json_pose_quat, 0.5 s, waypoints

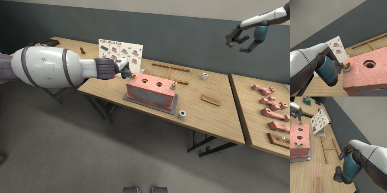R 701 -457 385, 0 -1 -100, 87 50 0, 16, tips 24 32 133, 26 84 135, 9 54 93. L 740 118 198, 32 -13 -94, -94 6 -33, 0, tips 30 -54 100, 26 -58 153, 8 -55 93. Base. Head 0 51. Camera 208 1 615, 63 0 -78, 0 -100 0
{"right": {"position": [0.701, -0.457, 0.385], "rotation": [0.003, 0.500, 0.866, -0.002], "gripper": 0.016, "thumb": [0.024, 0.032, 0.133], "index": [0.026, 0.084, 0.135], "middle": [0.009, 0.054, 0.093]}, "left": {"position": [0.740, 0.118, 0.198], "rotation": [0.075, -0.667, 0.725, -0.157], "gripper": 0.000, "thumb": [0.030, -0.054, 0.100], "index": [0.026, -0.058, 0.153], "middle": [0.008, -0.055, 0.093]}, "base": [0.000, 0.000, 0.000], "head": [0.000, 0.891]}

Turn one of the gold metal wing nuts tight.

{"right": {"position": [0.702, -0.457, 0.384], "rotation": [0.002, 0.500, 0.866, -0.002], "middle": [0.009, 0.054, 0.092]}, "left": {"position": [0.762, 0.110, 0.198], "rotation": [0.070, -0.668, 0.724, -0.158], "index": [0.025, -0.058, 0.153]}}
